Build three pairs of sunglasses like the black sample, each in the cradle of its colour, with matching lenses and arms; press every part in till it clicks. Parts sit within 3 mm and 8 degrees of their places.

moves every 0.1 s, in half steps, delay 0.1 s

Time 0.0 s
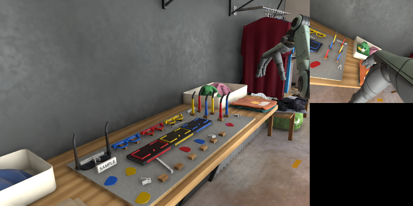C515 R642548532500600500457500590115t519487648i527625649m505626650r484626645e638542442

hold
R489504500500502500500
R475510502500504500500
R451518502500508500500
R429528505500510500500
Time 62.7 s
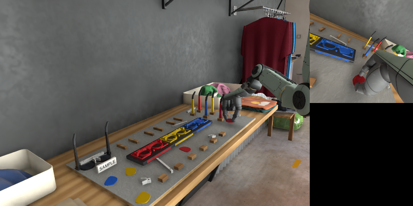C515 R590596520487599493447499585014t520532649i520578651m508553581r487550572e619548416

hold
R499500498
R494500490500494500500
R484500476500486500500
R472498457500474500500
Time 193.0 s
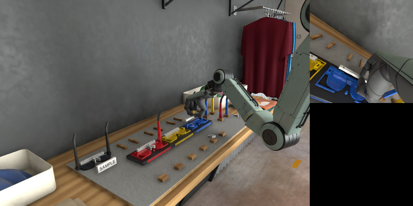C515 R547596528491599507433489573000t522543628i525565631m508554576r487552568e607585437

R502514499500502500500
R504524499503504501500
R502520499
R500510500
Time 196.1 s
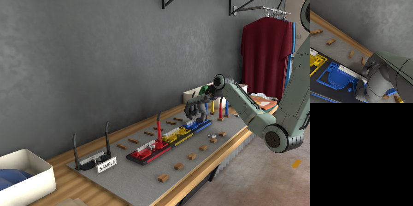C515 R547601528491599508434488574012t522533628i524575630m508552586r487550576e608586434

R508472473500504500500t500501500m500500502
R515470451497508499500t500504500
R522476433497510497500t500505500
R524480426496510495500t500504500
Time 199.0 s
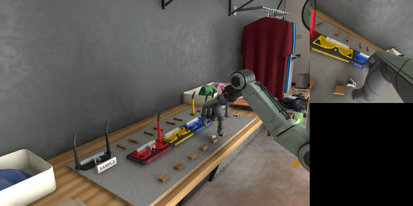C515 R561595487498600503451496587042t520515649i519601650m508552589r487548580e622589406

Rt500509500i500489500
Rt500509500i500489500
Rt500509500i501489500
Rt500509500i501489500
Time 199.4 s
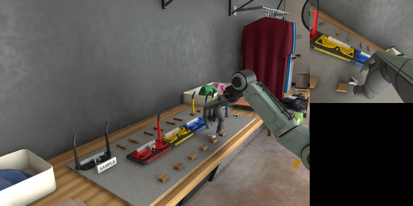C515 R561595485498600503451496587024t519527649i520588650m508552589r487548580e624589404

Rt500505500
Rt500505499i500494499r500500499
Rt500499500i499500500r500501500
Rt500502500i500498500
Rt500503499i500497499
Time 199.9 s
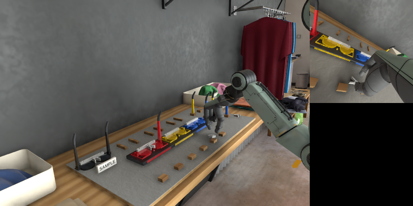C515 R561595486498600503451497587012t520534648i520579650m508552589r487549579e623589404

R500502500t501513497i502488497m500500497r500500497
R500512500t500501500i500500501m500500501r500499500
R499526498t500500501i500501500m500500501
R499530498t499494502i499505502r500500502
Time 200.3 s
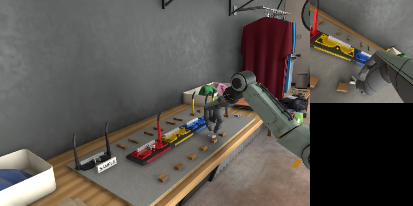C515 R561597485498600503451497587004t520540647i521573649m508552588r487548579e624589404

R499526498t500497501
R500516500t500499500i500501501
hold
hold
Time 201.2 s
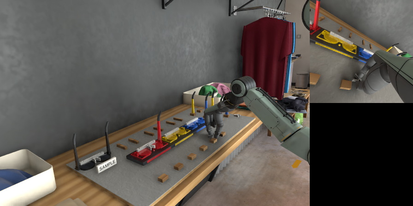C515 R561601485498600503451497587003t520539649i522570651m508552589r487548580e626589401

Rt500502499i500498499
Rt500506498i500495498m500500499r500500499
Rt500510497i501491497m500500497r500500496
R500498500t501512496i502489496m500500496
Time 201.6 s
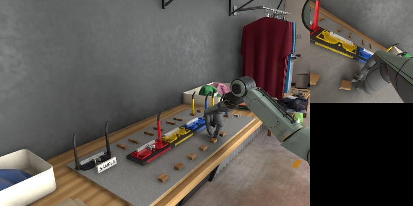C515 R561601485498600503451497587002t520539649i522568650m508552589r487549579e626589401

R498490501m500500496r500500496
R498480501t501508498i501492498m500500496r500500497
R500470500t501505499i501495499m500500496r500500497
R502470499m500500496r500500497
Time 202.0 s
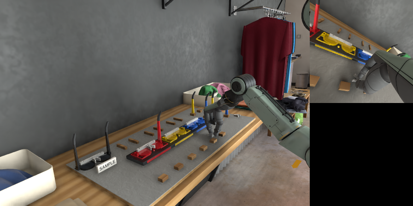C515 R561598485498600503451497587001t519540648i522568651m508552583r487549574e625589402

R500482500t501506499m500501497r500501498
Rm500501499
hold
hold
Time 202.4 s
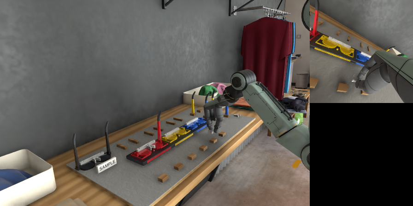C515 R561595485498600503451496587001t519540649i522568651m508553580r487549572e624589404

R500498500
R500492500e500492500
R500480500e500480500
R500468500e500468500
R500458500e499462503
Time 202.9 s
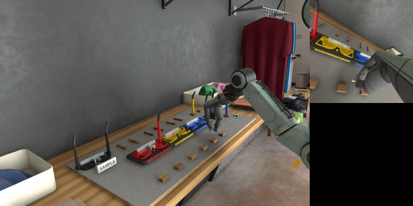C515 R561593485498600503451497587002t519540649i522568651m508553580r487549572e623587404

R500450500e496460506
R500452500e496460506
R500458500e499460503
R500460500e500460500
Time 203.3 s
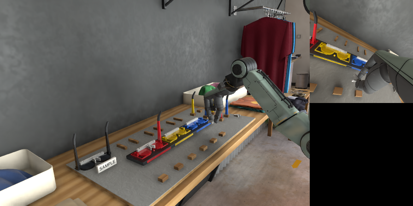C515 R561583485498600503451497587002t519540649i522568651m508553580r487549572e623578405

R500460500e500460500
R500462500e502460499
R500462500e500460500
R500462500e502460499
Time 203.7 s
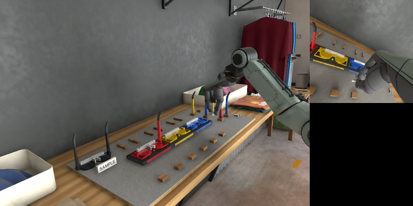C515 R561574485498600503451497587002t519540649i522568651m508553580r487549572e623570405

R500462500e502460499
R502460499e500460500
R502460499e500460500
R500460500e500460500
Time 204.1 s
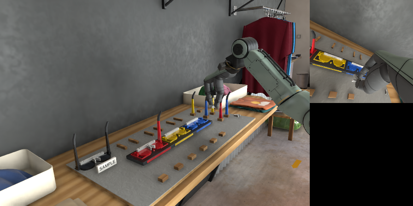C515 R561565485498600503451497587002t519540649i522568651m508553580r487549572e623561405

R500460500e500460500
R500462500e500460500
R500464500e500460500
R500466500e501460497
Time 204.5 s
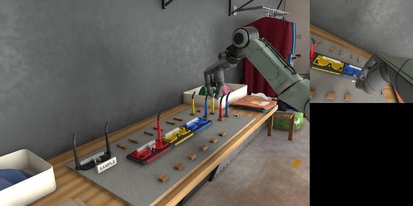C515 R561556485498600503451497587002t519540649i522568651m508553580r487549572e623552405

R500472500e506460493
R500482500e504470494
hold
hold
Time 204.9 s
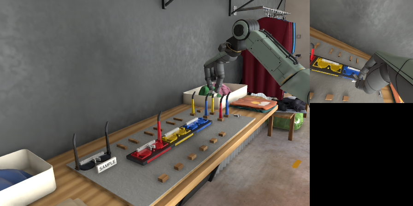C515 R561550485498600503451497587002t519540649i522568651m508553580r487549572e623544404

hold
hold
hold
R498506505500492500500
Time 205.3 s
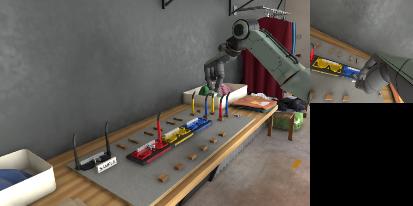C515 R561550485498600503451497587002t519540649i522568651m508553580r487549572e624544404

R494514513500482500500t502506498
R490526523500466500500
R485538532500452500500t502507499i501493498
R483546539500444500500t502508498i501492497m500500499r500501499
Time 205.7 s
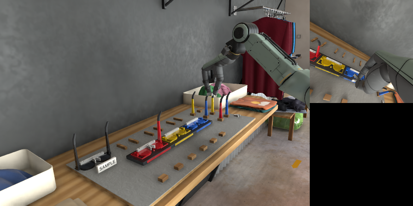C515 R560554488498600502439497579002t520540649i522568651m508553580r487549572e622544405

R481548544500438500500t501509498i501491497m500500498r500501498
R481550544501436502500t501510497i501490497m500500497r500501497
R481550544501434502500t501511497m500501497
R481550544500434500500i502489496r500501498
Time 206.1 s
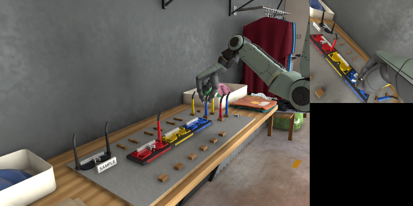C515 R556564497497600501410497544001t520540649i522568651m508553578r487551570e617544416

R481550544500436500500
R482548542500440500500m500500499
R483544539500444500500
R484540535500446500500
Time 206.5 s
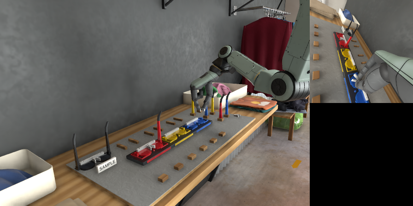C515 R551577508497600499400497491001t520541649i522568650m508554576r487552568e611541435

R485538532501450502500
R485538532501454502500
R487534531500456500500
R488532529502458499500
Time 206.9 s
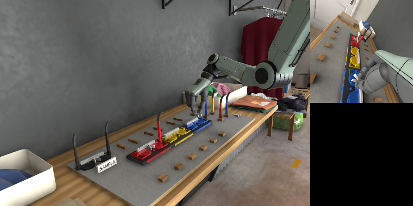C515 R548586515497600498411496454001t520541649i522568650m508554576r487552568e604534452

R488528524502464499500
R492520516500472500500
R496512510500482500500
hold
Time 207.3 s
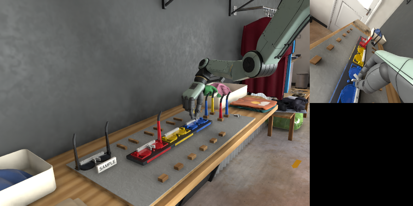C515 R545591519497600497425496434001t520541649i522568650m508554576r487552568e598525465

Rt501508498i501493498
Rt500505499i500495499m500500501
Rm500499503r500499502
R500502500500498500500i501494498r500499503
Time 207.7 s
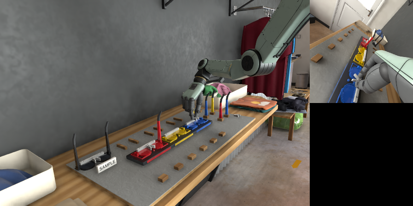C515 R545591520498600497426496433002t520540649i521568651m508554576r487551568e597524467

R502506499500492500500m500499503
R502510499500490500500
R502514499500492500500
R502514499
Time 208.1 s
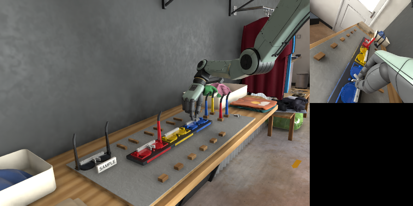C515 R546593520498600497430496429002t520540649i522568650m508553580r487551571e596523468

R500510500
R500506500
R500506500
hold
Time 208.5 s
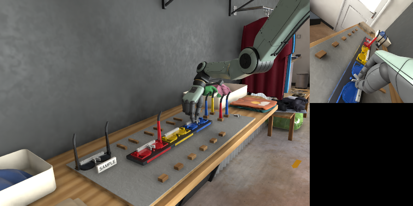C515 R546595520498600497431496428002t520540649i522568650m508553580r487551571e596522469

R500502500
Rt501507498i501494498
hold
Rt501508498i501493498
Rt500504499i500496499
Rt500501500i500499500
Rt500499500i500501500
Rt500499500
Rt500499500i500501500
Rt500498500i500501500
Rt500495500i499505500
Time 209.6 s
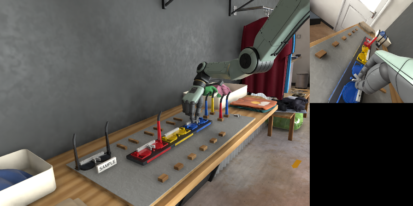C515 R546596520498600497431496428004t520539649i521570651m508553580r487551571e596522469

Ri499507499m500499504r500499504
Rt500498500i499505500m500499506r500499506
Rt500501500m500500506r500499506
R500494500m499501505r500499505
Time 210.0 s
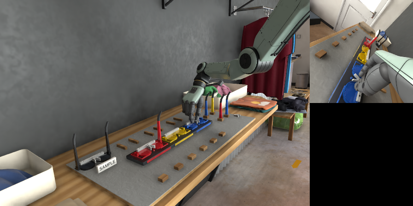C515 R546596520498600497431496428010t519534649i521576650m508552584r487550574e596522469

R500482500m499500503
R503478503502498499500t500501499m500500502
R509484511505498496500
R514492518506500493500m500500501
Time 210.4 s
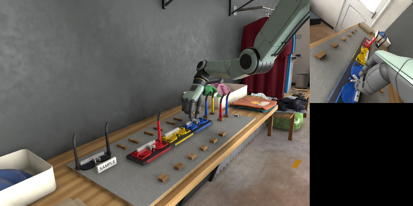C515 R546593520498600498431497428009t520536649i521576651m508552589r487549579e596522468

R515496520506500493500
R510498515505500496500
R506500509503500497500
hold
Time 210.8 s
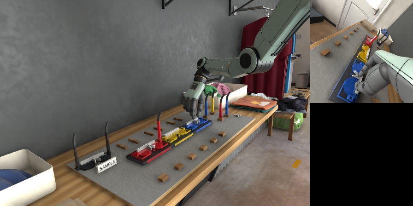C515 R549592524502600502431503427009t520536648i521576651m508552589r487549579e596522469

hold
R499506498
R500514500
R502518499
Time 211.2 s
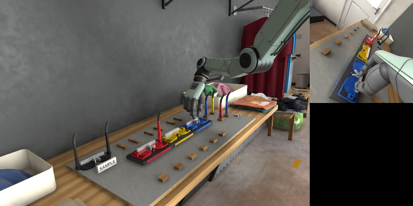C515 R549592524503600503431504427009t520536648i521576651m508552589r487549579e596522469

R502518499
R503528497
R505534496i500501500
hold
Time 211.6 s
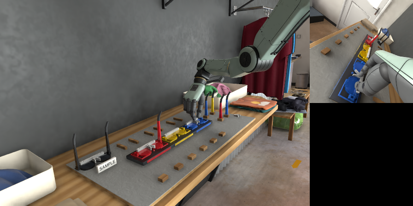C515 R549594524502600502431503427008t520536648i521574650m508552589r487549579e596521470

R506532498
Ri500503501
Ri499504501
hold
Ri499505502
R506528500
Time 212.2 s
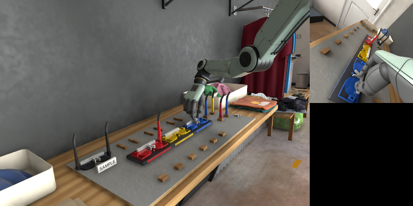C515 R549594523501600502431502427008t520536648i521574649m508552590r487549579e596521470

R504514500i499505503
R503496503i499505502
R501470502i499505502
R503438501502502499500t500499500i500503500
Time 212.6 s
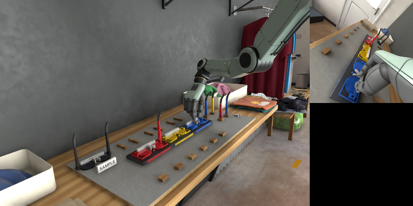C515 R549593524502600502431503428010t520536648i520578651m508552589r487549579e596521470

R515418505500514500500t500496500i500502499
R531416513500528500500i500501499
R547432524498544501500
R560450532497556503500
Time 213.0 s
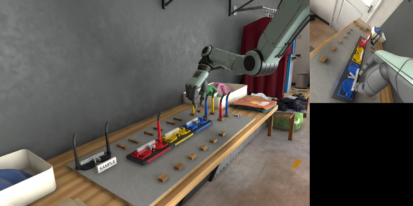C515 R554576526502600503421503439014t519533648i520580651m508552590r487549579e599524467

R567462533497562503500
R570464534499564503500
R567464533499564503500
R567466531499562503500
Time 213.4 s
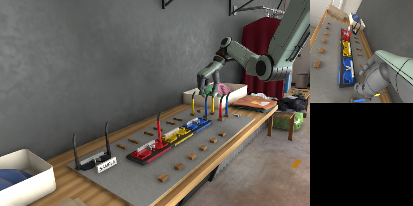C515 R568567534500600500402500481015t519533648i520580651m508552590r487549579e609529463

R567466533501562504500
R567468533501562504500
R567468533501562502500
R567466531501562502500
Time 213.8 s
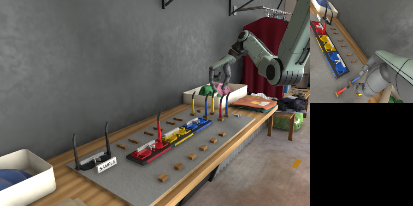C515 R583559541497600501404497529015t519533648i520580651m508552590r487549579e617533457

R564472530503562501500
R560486530503558501500
R546516522503544501500
R530542516502528499500
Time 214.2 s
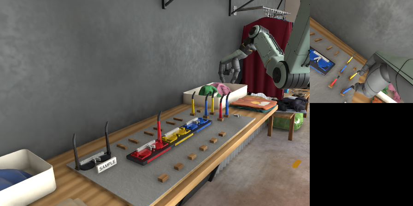C515 R596554548496600503427495568015t519533648i520580651m508552590r487549579e621535452

R514550507502512499500
R503544501
R499526498
hold
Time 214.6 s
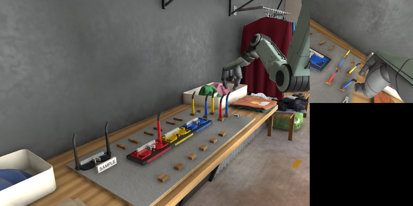C515 R599564549496600504433495574015t519533648i520580651m508552590r487549579e621537448

hold
R498500501
R498502501
R495514504
R491528506
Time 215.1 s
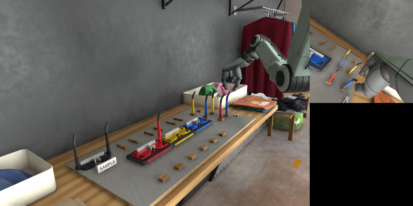C515 R599564549497600504432495574015t519533648i520580651m508552590r487549579e621537447

R490540506500502500500
R488546507
R490546506502500499500
R494542507
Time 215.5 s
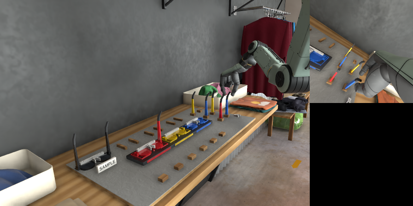C515 R597573551497600504433495574015t519533648i520580651m508552590r487549579e620537446

R495534504
R496524501
R500514500
hold
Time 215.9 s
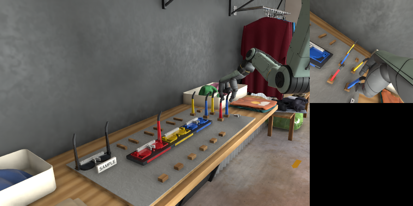C515 R596580552497600504433495574015t519533648i520580651m508552590r487549579e620538445

hold
Rt500501501i500497500
Rt500504501i501493500
Rt500505500
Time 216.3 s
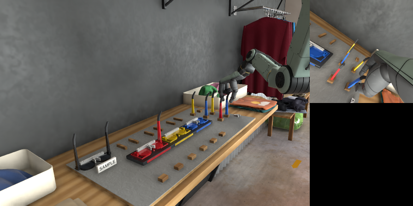C515 R596581552497600505433495574013t519533649i521578651m508552589r487549579e620538445

Rt500506500i501493500
Rt500506500i500493500
Ri500493500
Rt500505500i501493500
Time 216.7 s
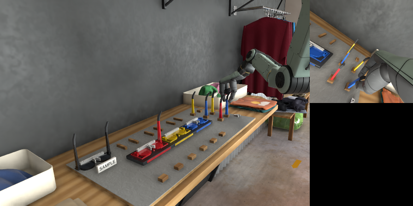C515 R596581552497600505433495574002t520540649i521569651m508552589r487549579e620538445

Rt500501499
Rt501508497i502491496m500500499r500500499
Rt501515495i502485494m500500496r500500496
Rt502522493i503482492
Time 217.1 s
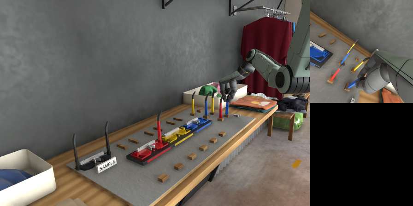C515 R596581552497600505433495574000t520541649i522565651m508552589r487549579e620538445

R500492500t502520493m500500496r500500496
R500484500i504481492m500500496r500500497
R500478500m500500496r500500497
R500476500m500500496r500501497
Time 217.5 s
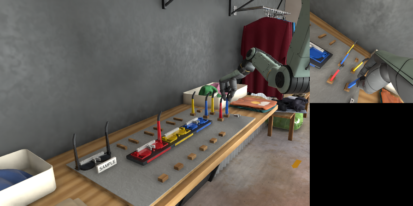C515 R596579552497600505433494574000t519543648i524566651m508552583r487549574e620538445

R500474500
R498476501t505518494m500500496r500501497
R498486501
R500496500m500501497r500501497
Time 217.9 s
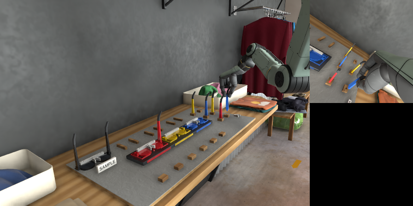C515 R596574552497600505433494574000t519543648i526565651m508552579r487550570e620537446

hold
hold
R494482496500502500500t506519494m500501499r499501499
R481466490500504500500
R448462478498510501500
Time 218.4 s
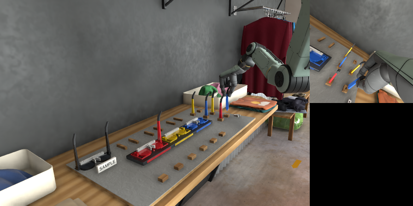C515 R595572552497600505433494574000t519543648i526565651m508554576r486551568e620537446

R415468461498518501500
R394480450498524501500
R384492448499526503500
R389506450499524503500
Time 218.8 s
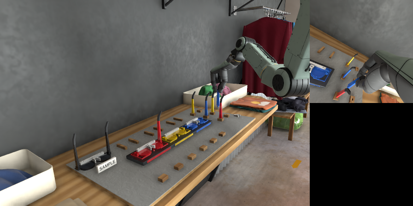C515 R579565544497600504443495582000t520543648i526565651m508554576r486552567e614539440

R404520455499520503500t506519494
R437532472499514503500
R471534486
R491522495
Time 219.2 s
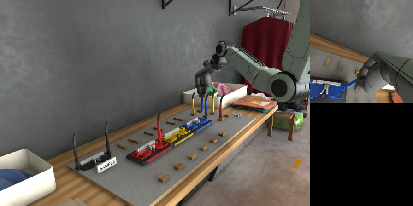C515 R559569535497600504457495590000t521543649i526565651m508554576r486552567e610541433

hold
R501500502
hold
Rt506519493
